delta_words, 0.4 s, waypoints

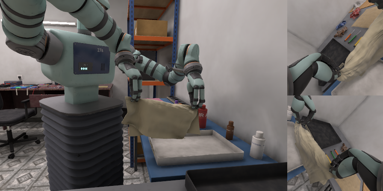R -29 97 459, 0 100 0, 43 0 -90, 0, tips 13 36 103, 19 46 105, 4 47 104. L 172 127 488, 1 100 0, -13 0 99, 0, tips 13 -37 103, 18 -47 105, 4 -47 104. Base. Camera 308, 0 19 98, 100 -1 0

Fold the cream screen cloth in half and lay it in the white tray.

Rt501508497i499492497m500498499 L right 0 open 1t500492497i499507497m500501500 B500500500
